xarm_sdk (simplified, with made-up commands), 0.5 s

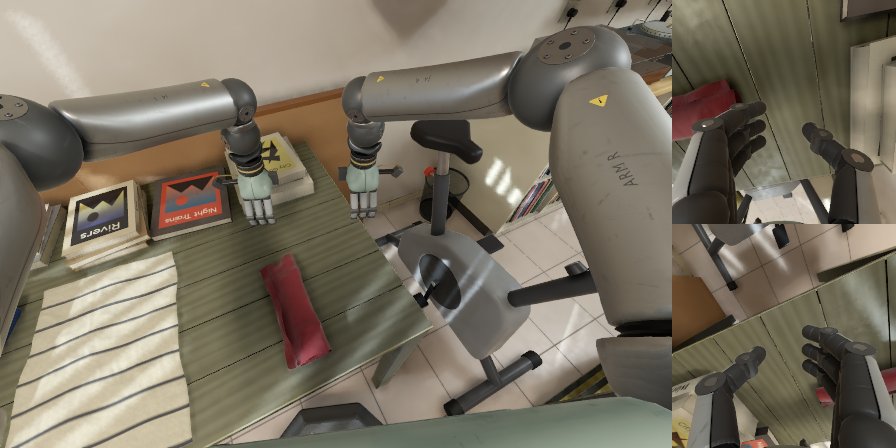R 646 -134 126, 0 0 -100, -100 0 0, 41, tips 0 -30 145, 23 29 147, 0 29 147, -23 29 147. L 653 120 122, 0 0 -100, 100 -1 0, 42, tips 0 31 145, 23 -29 147, 0 -29 147, -23 -28 147. Base. Camera 149 -25 663, 63 -6 -77, -10 -99 -1
right.set_servo_cartesian([646.0, -134.4, 125.7, -179.8, -0.3, -90.2])
right.set_gripper_position(279)
right.move_thumb(0.0, -30.5, 145.1)
right.move_index(23.0, 29.0, 146.7)
right.move_middle(0.0, 28.7, 146.8)
right.move_ring(-23.0, 28.9, 146.6)
left.set_servo_cartesian([653.4, 120.4, 122.5, 179.8, 0.0, 89.7])
left.set_gripper_position(282)
left.move_thumb(0.0, 30.6, 144.8)
left.move_index(23.0, -28.7, 146.7)
left.move_middle(0.0, -29.0, 146.6)
left.move_ring(-23.0, -28.4, 146.7)
base.move(0.0, 0.0, 0.0)

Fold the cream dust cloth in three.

right.set_servo_cartesian([646.6, -130.4, 126.2, -179.9, -0.6, -90.1])
right.set_gripper_position(280)
right.move_index(23.0, 29.0, 146.9)
right.move_middle(0.0, 28.6, 146.7)
right.move_ring(-23.0, 29.4, 146.4)
left.set_servo_cartesian([653.9, 124.7, 121.4, 179.8, 0.3, 89.7])
left.set_gripper_position(285)
left.move_thumb(0.0, 31.0, 144.8)
left.move_index(23.0, -29.4, 146.7)
left.move_middle(0.0, -29.5, 146.6)
left.move_ring(-23.0, -28.7, 146.8)
base.move(-30.2, 77.7, 4.1)
